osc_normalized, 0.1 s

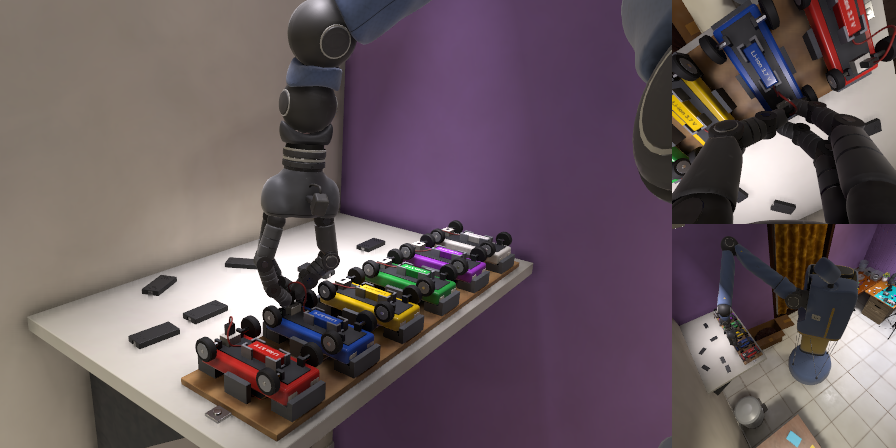R 386 -660 882, 6 9 -99, 96 28 9, 0, tips 0 -6 173, 15 16 178, -15 0 174. Base. Camera 356 109 1231, -4 -95 -31, -100 3 3

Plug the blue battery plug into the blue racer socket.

[-0.003, 0.000, 0.006, 0.000, 0.000, 0.000, 1.00, 0.000, 0.000, 0.000, 0.000, -0.008, -0.008, 0.000, -0.006, -0.004, 0.000, 0.000, 0.000]
